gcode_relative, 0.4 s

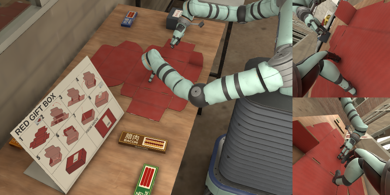R 537 -131 72, 20 12 -97, 21 96 16, 15, tips 15 20 91, 14 58 92, 5 37 62. L 591 31 11, 22 -3 -98, 3 100 -2, 81, tips 12 11 103, 17 -89 103, 4 -90 105. Base. Camera 249 1127 1033, 23 -66 -72, -94 -33 0

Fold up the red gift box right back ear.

T1 G91 G1 X74.8 Y-46.5 Z-27.1 A1.5 B-4.3 C0.6 S14.5
T2 G91 G1 X0.1 Y-0.3 Z0.0 A0.0 B0.0 C0.0 S72.8
T2 M100 (thumb) 1.2 -1.3 0.1
T2 M100 (index) -0.4 7.1 2.2
